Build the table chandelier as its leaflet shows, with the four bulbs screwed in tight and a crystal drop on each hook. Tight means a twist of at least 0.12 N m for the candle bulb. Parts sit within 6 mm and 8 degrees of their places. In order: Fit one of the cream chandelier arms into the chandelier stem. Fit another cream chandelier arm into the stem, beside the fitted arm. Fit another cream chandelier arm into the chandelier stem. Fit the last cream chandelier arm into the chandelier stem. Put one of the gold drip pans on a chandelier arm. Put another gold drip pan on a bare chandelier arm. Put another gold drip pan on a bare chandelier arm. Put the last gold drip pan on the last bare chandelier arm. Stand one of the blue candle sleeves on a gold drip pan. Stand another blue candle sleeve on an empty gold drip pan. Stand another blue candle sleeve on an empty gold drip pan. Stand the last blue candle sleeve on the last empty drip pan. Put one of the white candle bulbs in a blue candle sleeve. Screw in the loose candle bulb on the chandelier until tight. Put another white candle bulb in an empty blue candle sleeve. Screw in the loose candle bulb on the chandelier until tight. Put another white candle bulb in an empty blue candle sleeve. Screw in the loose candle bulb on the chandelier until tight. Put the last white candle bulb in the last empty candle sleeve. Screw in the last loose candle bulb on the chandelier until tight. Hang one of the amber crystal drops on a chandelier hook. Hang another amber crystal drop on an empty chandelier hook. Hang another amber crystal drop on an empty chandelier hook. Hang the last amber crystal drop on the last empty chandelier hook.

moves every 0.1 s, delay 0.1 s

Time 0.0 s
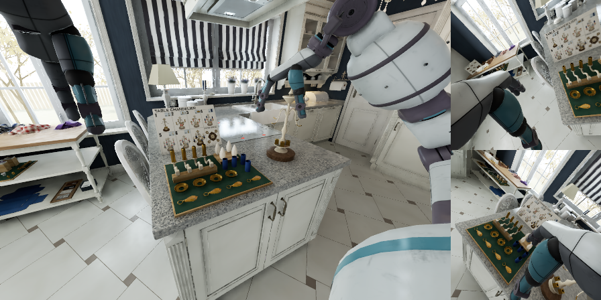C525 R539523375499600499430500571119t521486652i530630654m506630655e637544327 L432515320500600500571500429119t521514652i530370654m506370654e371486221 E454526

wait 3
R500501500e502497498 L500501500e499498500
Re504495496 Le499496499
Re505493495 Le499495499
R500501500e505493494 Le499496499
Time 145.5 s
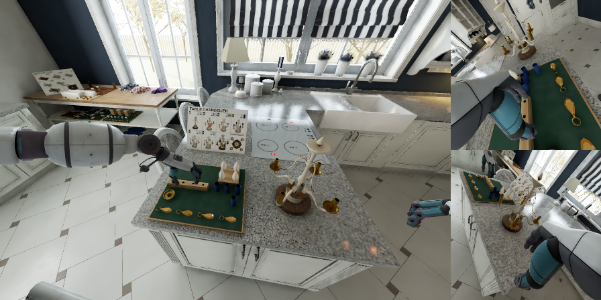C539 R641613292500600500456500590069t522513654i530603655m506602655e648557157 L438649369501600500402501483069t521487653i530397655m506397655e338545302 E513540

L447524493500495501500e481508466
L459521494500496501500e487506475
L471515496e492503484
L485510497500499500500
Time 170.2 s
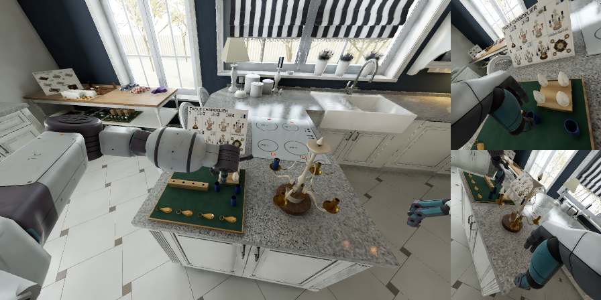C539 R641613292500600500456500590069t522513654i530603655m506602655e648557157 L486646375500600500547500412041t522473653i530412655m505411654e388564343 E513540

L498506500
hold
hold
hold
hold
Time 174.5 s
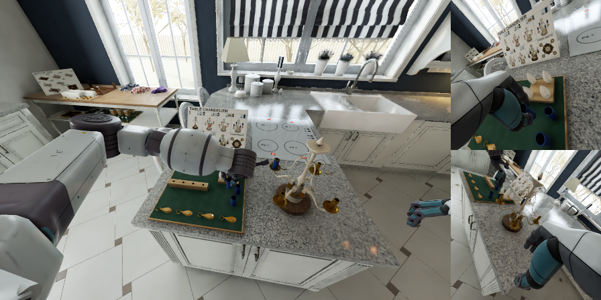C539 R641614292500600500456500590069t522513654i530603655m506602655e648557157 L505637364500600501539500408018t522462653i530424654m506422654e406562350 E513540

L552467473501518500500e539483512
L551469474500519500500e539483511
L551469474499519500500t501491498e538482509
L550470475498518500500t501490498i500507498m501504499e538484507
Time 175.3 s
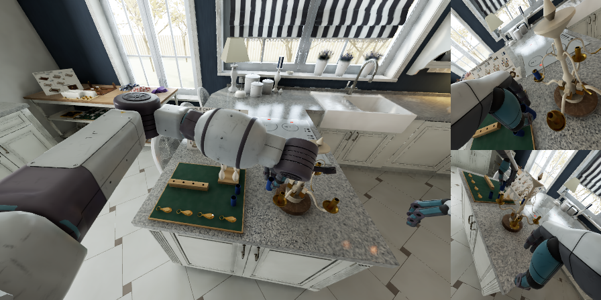C539 R641614292500600500456500590069t522513654i530603655m506602655e648557158 L544614343499600501495500400018t522461653i530424654m506422654e436550356 E513540

L513494494
hold
hold
hold
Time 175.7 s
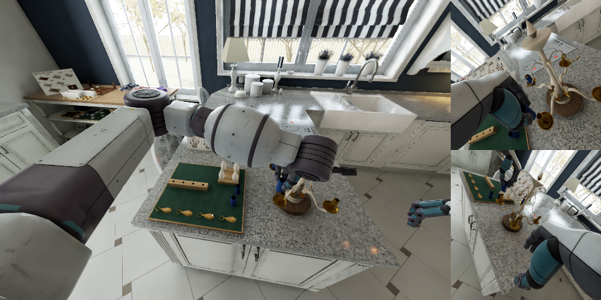C539 R641614292500600500456500590069t522513653i530603655m506602655e648557157 L549612340500600500492500400018t522462653i530423655m506422654e439549356 E513540

hold
hold
L505503497501500499500
L510506495503500498500
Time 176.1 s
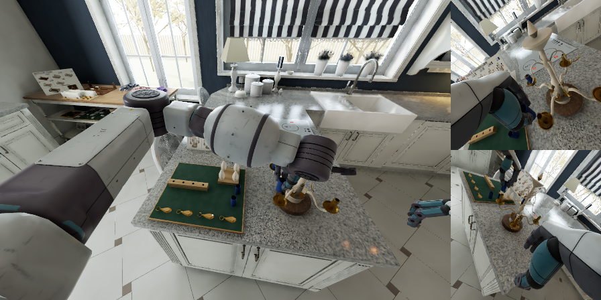C539 R641613292500600500456500590069t522513654i530603655m506602655e648557157 L550612339501600501492501400018t522462653i530423655m506422654e440550356 E513540

L510509494503501497500
L507509496
L503508498501500499500
L501507499
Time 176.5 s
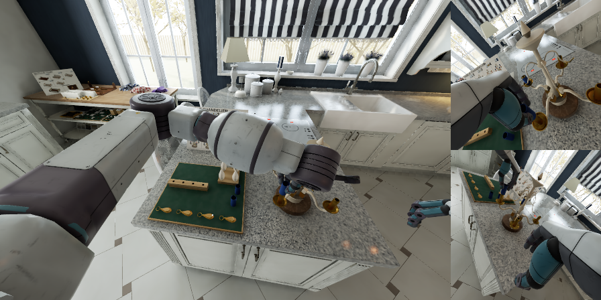C539 R641614292500600500456500590069t522513654i530603655m506602655e648557157 L552615338503600503492503400018t522462653i530423655m506422654e443553356 E513540

L500507500
L500507500
L500505500
L500502500
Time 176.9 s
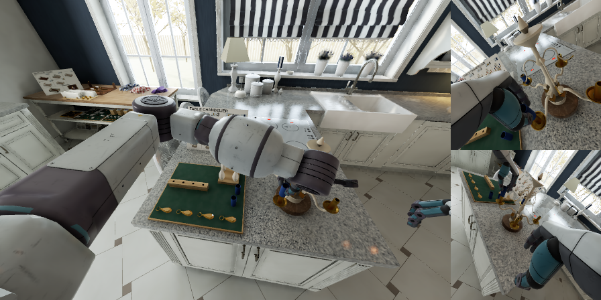C539 R641614292500600500456500590069t522513654i530603655m506602655e648557157 L552618338503600503492504400018t522462653i530423655m506422654e443554356 E513540

hold
hold
L500509500e501502499
L500519500e501507499
L500524500e501511499
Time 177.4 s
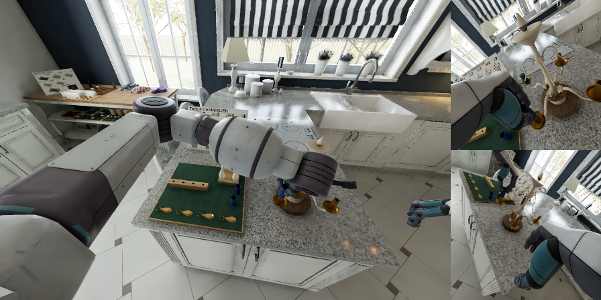C539 R641614292500600500456500590069t522513654i530603655m506602655e648557158 L552621338503600503492504400018t522462653i530423655m506422654e443556356 E513540

L500523500e501513499
L501518501e501510499
L500514500
L500508500
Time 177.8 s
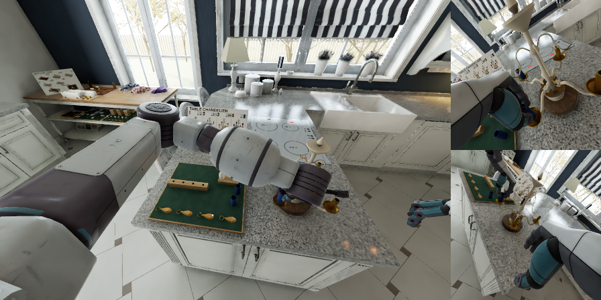C539 R641614292500600500456500590069t522513654i530603655m506602655e648557157 L552629338503600503492503400018t522462653i530423655m506422654e444560355 E513540

hold
hold
hold
Lt501495499i500503499m500502500
Lt500499500i500501500m500501500
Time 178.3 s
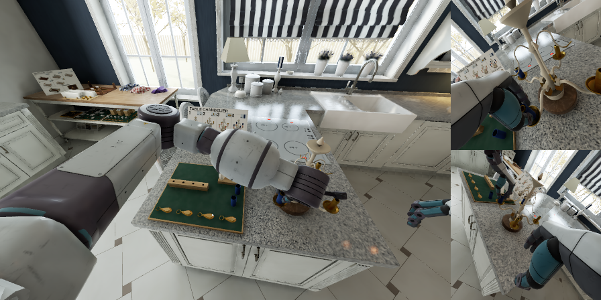C539 R641614292500600500456500590069t522513654i530603655m506602655e648557157 L552630338503600503492504400019t522462653i530423655m506422654e444560355 E513540

Lt500501500i500499500m500499500
hold
Lt500501500i500499500m500498500
Lt500501500i500498500
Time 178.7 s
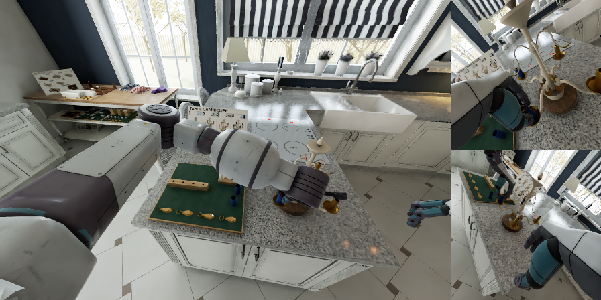C539 R641614292500600500456500590069t522513654i530603655m506602655e648557157 L552630338503600503492504400022t522464653i530422655m506421655e444560355 E513540

Lt500505500i500494500m500495500
Lt500508500i500490500m500492500
hold
hold
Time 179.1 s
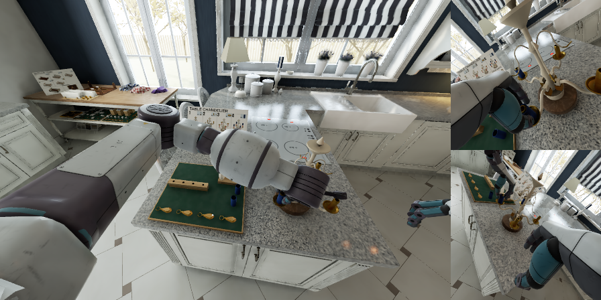C539 R641614292500600500456500590069t522513654i530603655m506602655e648557157 L552630338503600503492504400037t522470653i530413655m506413655e444560355 E513540

hold
hold
Lt500501500
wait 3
R489501503500499500500t500502500i500499500m500498500 L500490500
R476503507500498500500t500506500i500495500m500495500 L499480500
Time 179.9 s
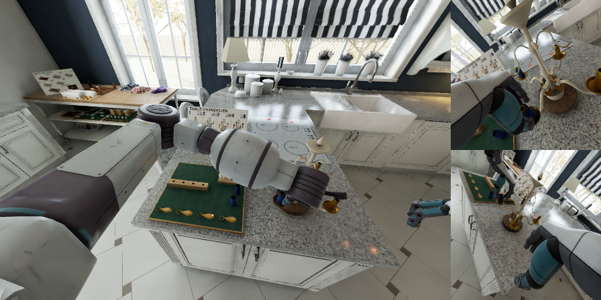C539 R641614292500600500456500590069t522513653i530603655m506602655e648557158 L552630338503600503492504400040t522472653i530411655m506412655e444560355 E513540

R461504511500495499500t500509500i500492500m500491500 L496478501
R452505513500493499500t500511500i500489500m500489500e509495519 L490485502e490488501
R442505516500491500500t500510500i500494500m500495500e511494527 L479492504e479491501
R438505518501489500500t500503500i500495500m500495500e513491534 L468494506e465492500
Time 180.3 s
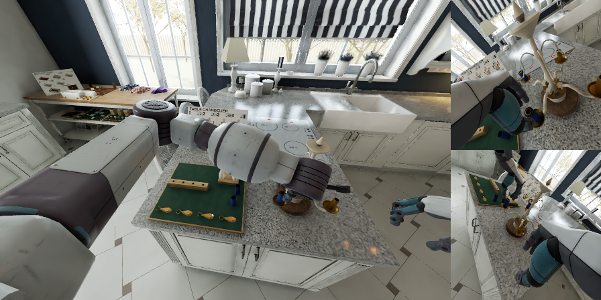C539 R624615297501600500449501586049t522523654i530593655m506592655e651554165 L550622339504600503492504400040t522472653i530411655m506412655e439555356 E513540

R435506518501487500500t500503500i500496500e514487541 L454498508499502500500e448494497
R434505518501487500500t500501499 L444498511499504500500e434491492
R433505517500487501500t500510498i500492499m500496499 L436499512499508501500e421490486
R433505517500488501500t499500500i500499500m500499500 L434499512499511501500e413489478
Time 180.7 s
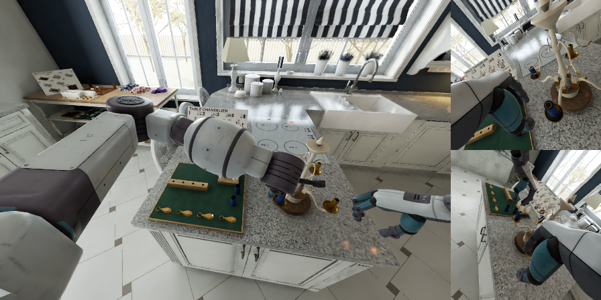C539 R595618306501600501434500575038t522529653i530587655m506588655e658548184 L528621344503600503486503401040t522472653i530411655m506412655e414552353 E513540

R434506517499489501500t499499501i500501500 L433499512499514501500e409488470
R435505518500490501500 L433499512499515501500e408488460
R435506518500493501500t500499500m500501500 L433500511498515502500e411490452
R436506519501496501500 L433499512498515501500e416490444
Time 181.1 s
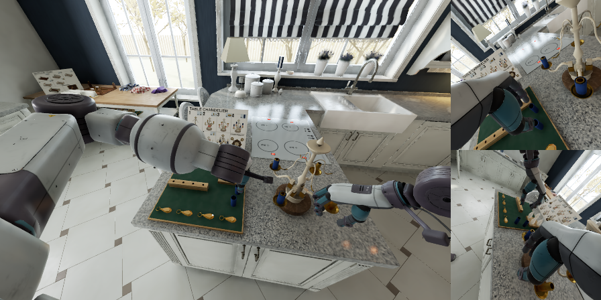C539 R569620313501600500424501565040t521528654i530588655m506588655e661541213 L501621349501600501466502406040t522472653i530411655m506412655e377548339 E513540

R437510521 L433500511499513501500e422492439
R440515525 L433501511499511501500e429495436
R443518531 L433499511499507500500e438496433
R446524533 L433501511499503500500e446499433
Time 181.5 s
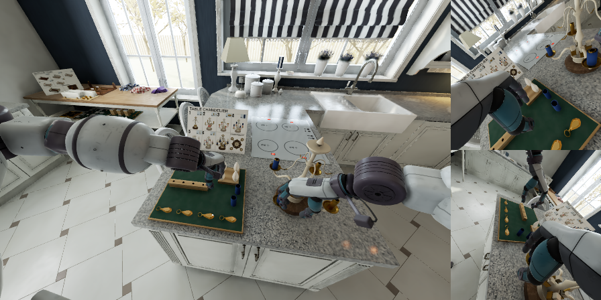C539 R544626324500600499423501564040t521528653i530588655m506588655e655538246 L474621354500600500452500412040t522472653i530411655m506412655e348545315 E513540

R448526536 L433501510e453501432
R450525536 L433500508
R451526536 L432501505
R451527535 L432502503
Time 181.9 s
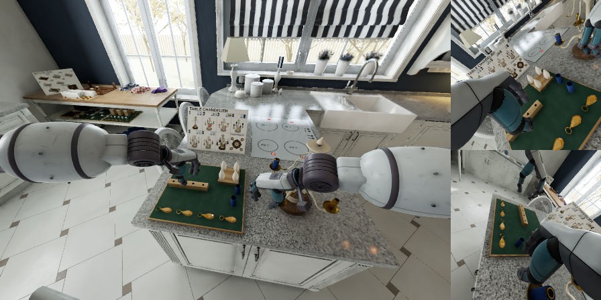C539 R526635336500600499423501564040t521528653i530588655m506588655e642545275 L450621358500600500451500413040t522472653i530411655m506412655e330546287 E513540

R455526533 L433503500
R461523530e466521540 L433504498
R471520524e473516529 L433504496
R480515518 L433503497e490506441
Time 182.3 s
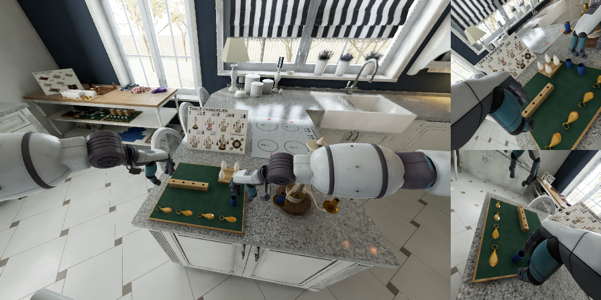C539 R508645349500600499423501564040t521528653i530588655m506588655e628553292 L423623358500600500451500413040t522472653i530411655m506412655e321548260 E513540

R491508510 L433502497e493504445
L435503497e496504452
R501501501 L439503497e499502462
L447503498e500501471
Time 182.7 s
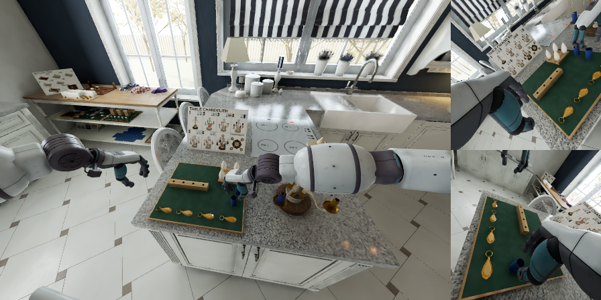C539 R505648353500600500423500564040t521528653i530588655m506588655e626555295 L396624358500600501452501413040t522472653i530411655m506412655e318549241 E513540

L457503500e500500479
R501500501 L468502501e500500486
L483501500e501501495
hold
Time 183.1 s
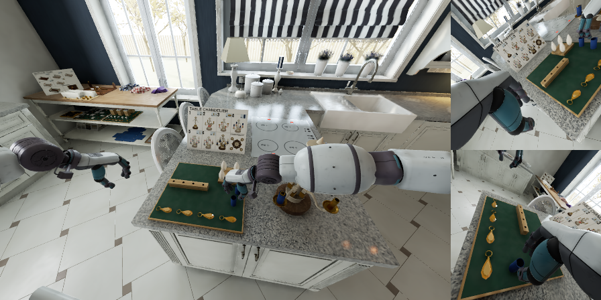C539 R505648353500600500423500564040t521528653i530588655m506588655e626555295 L379625358501600500452501413040t522472653i530411655m506412655e318550234 E513540

L500500500
hold
hold
R498508498
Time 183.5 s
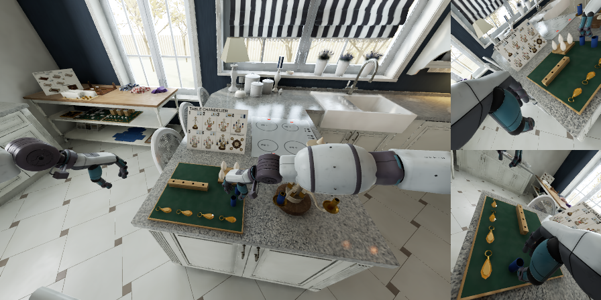C539 R505648352500600500423500564040t521528653i530588655m506588655e626555295 L379624358500600500452500412040t522472653i530411655m506412655e318549234 E513540

R496515497
R497519497
R499518500
R500518500
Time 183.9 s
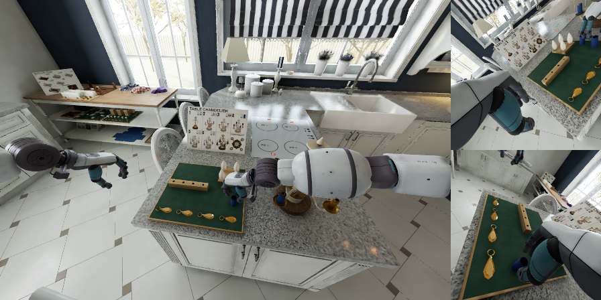C539 R504654352500600500423500564040t521528653i530588655m506588655e625560295 L379624358500600500452500412040t522472653i530411655m506412655e318549234 E513540

R500517499
R500510500
R500504500
hold
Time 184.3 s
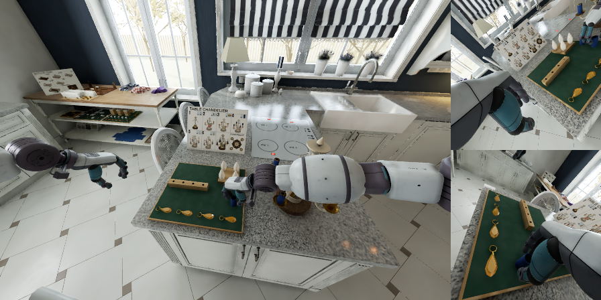C539 R504659352500600500423500564040t521528653i530588655m506588655e624564295 L379624358500600500452500412040t522472653i530411655m506412655e318549234 E513540

hold
Rt500504500i500496500m500496500
Rt500507500i500493500m500493500
Rt500510500i500490500m500490500
Rt500511500i500489500m500489500
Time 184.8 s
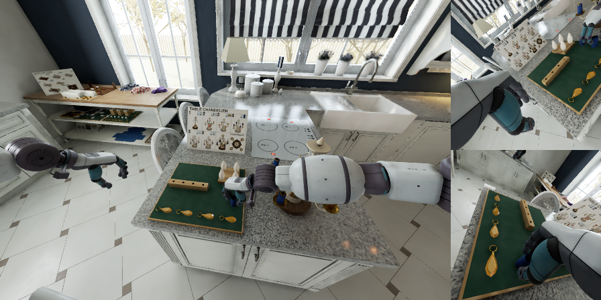C539 R504659352500600500423500564030t521532653i530583655m506583655e624564295 L379624358500600500452500412040t522472653i530411655m506412655e318549234 E513540

Rt500502499i500498499m500499499
Rt501506498i500496498m500499499
Rt501512496i500493497m500498498
Rt501514497i500491498m500496499
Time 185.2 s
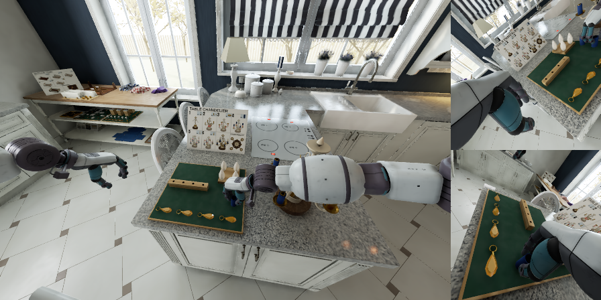C539 R504659352500600500423500564019t522538652i530578654m506579654e624564295 L379624358500600500452500412040t522472653i530411655m506412655e318549234 E513540

R500498500t501507498i500494499m500497499
R500494500
R500488500
R500483500t501508498i499494498m501496499e501485501
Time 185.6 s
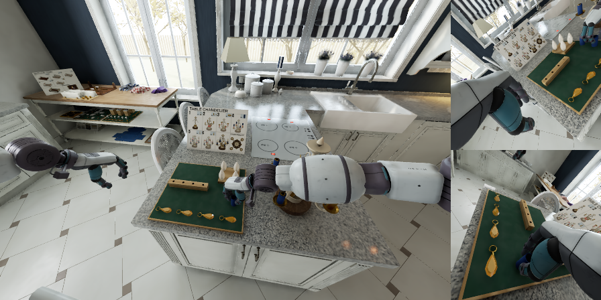C539 R504658352500600500423500564018t521539652i530577654m505578654e624562295 L379624358500600500452500412040t522472653i530411655m506412655e318549234 E513540

R500484500
R500490500
hold
hold
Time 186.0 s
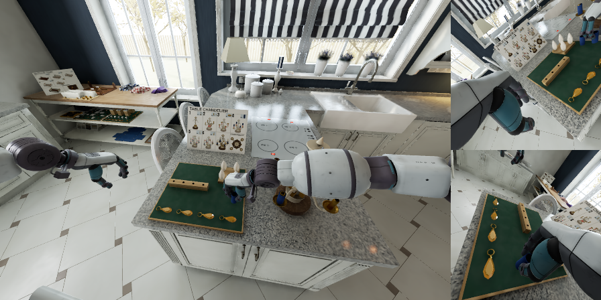C539 R504653352500600500423500564018t521538652i530577654m506578654e625559295 L379625358500600500452500412040t522472653i530411655m506412655e318550234 E513540

hold
R505492503
R512483507500501500500
R521472513500502500500t501511498i500494499
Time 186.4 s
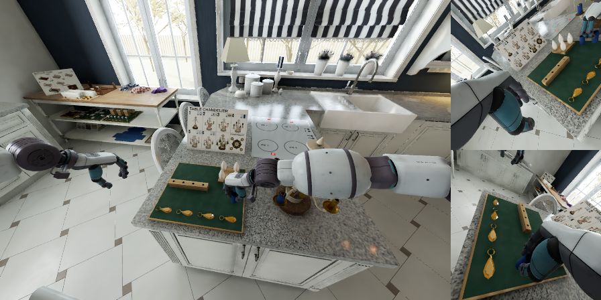C539 R506650353500600500423500564018t521538652i530577654m506578654e626556294 L379625358500600500452500412040t522472653i530411655m506412655e318550234 E513540

R529467516499503500500i500493498
R536461521499504500500m500496498e517465484
R542458525499505500500t501511497i499492498m500495498e518464481
R544457528500506500500t501513496e517468480
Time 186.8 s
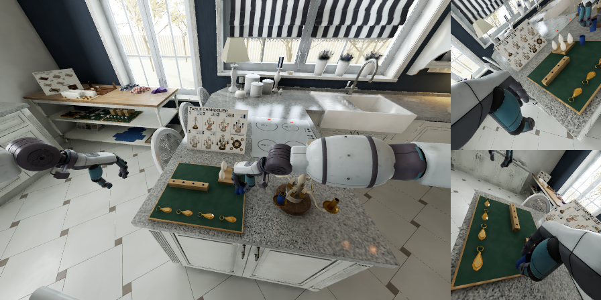C539 R517637359500600500426500568018t521539653i530576654m506578654e633543287 L379625358500600500452500412040t522472653i530411655m506412655e318550234 E513540

R545458529499506499500
R546460531499507499500i499492497
R546461533499507499500
R547465533500507500500e509485485
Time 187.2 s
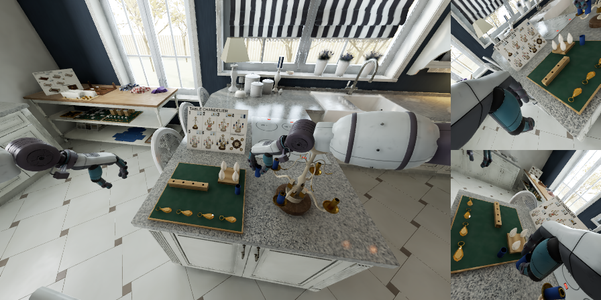C539 R536620371500600499433501574018t521539653i530577654m506578654e638534280 L379624358500600500452500412040t522472653i530411655m506412655e318549234 E513540

R550467533500508499500
R552470533500508499500
R554474531500508500500
R557480527500507500500e508498487
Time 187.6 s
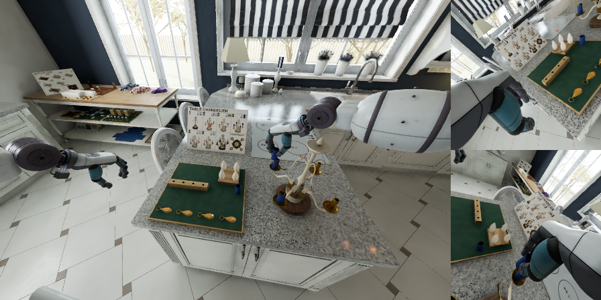C539 R559606385500600499442501582018t521539653i530577654m506578654e642531274 L379625358500600500452500412040t522472653i530411655m506412655e318550234 E513540

R561484523501507500500e509498486
R562492514501507499500e511501483
R561501505500506499500e513506480
R562508496501506500500e516509474
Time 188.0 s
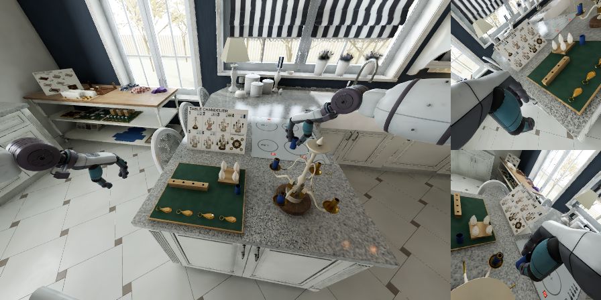C539 R581602391500600499449501586018t521539653i530577654m506578654e646532267 L379625358500600500452500412040t522472653i530411655m506412655e318549234 E513540

R562514490501505500500e517511470
R556521484500505500500e516513470
R546520483500504500500e513511473
R533519485
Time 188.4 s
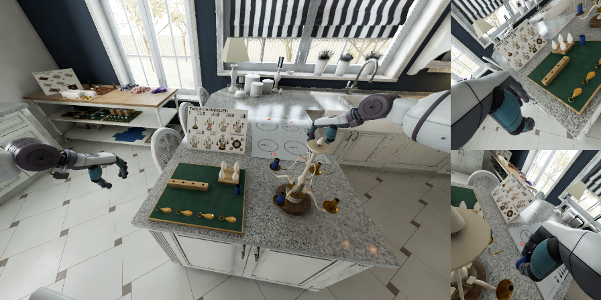C539 R604608387499600500455500589018t521539653i530577654m506578654e652537255 L379624358500600500452500412040t522472653i530411655m506412655e318549234 E513540

R523516489500502499500
R512510494
hold
hold
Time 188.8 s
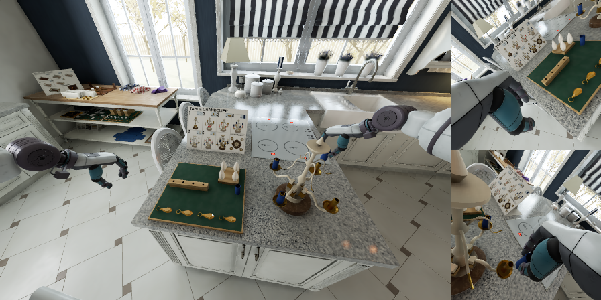C539 R613613382500600500457500591018t521539653i530577654m506578654e653539251 L379625358500600500452500412040t522472653i530411655m506412655e318550234 E513540

hold
hold
R494502496
R489504493500500501500
